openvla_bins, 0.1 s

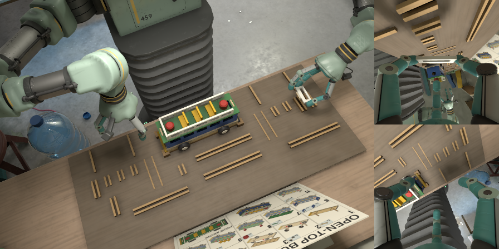R -166 1 783, 0 47 88, -79 -54 29, 98, tips 0 -57 146, 49 28 147, -49 29 147. L 363 -108 911, -58 59 56, 53 80 -29, 76, tips 0 48 147, 41 -25 147, -36 -20 147. Base. Camera 914, -9 -44 -89

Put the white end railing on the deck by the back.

128 128 128 128 128 128 177 128 128 128 128 128 128 128 128 128 125 127 125 121 136 137 105 128 127 128 126 130 128 130 129 128 128 128 128
